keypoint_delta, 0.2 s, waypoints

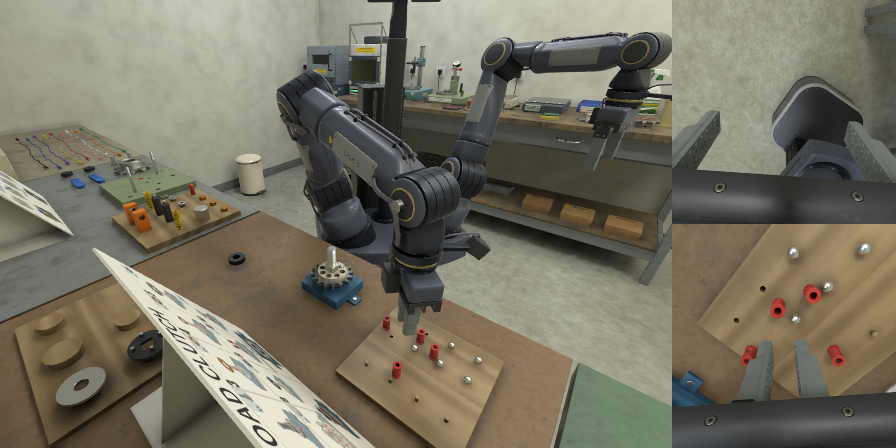R 111 394 371, 0 100 1, 11 1 -99, 18. L 621 243 723, 0 100 0, -79 0 -61, 110. Base. Camera 464, -1 49 87, 100 1 0

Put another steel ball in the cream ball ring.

R507512489499500498499500498 L500500500 B500500500
